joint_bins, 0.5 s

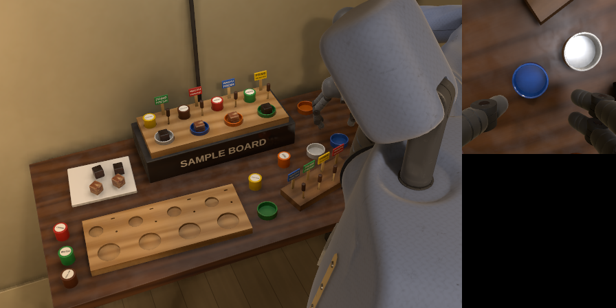R joints 99 113 -118 85 -69 -2 50, 234 -984 83, 1 -1 -100, 97 22 1, 75, tips 0 -50 176, 15 48 178, -15 48 178. Torso joints 887. Base. Camera 110 559 1298, 23 -71 -66, -96 -27 -4

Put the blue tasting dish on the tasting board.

129 135 124 134 130 125 157 127 128 128 128 128 128 128 128 128 128 128 128 128 128
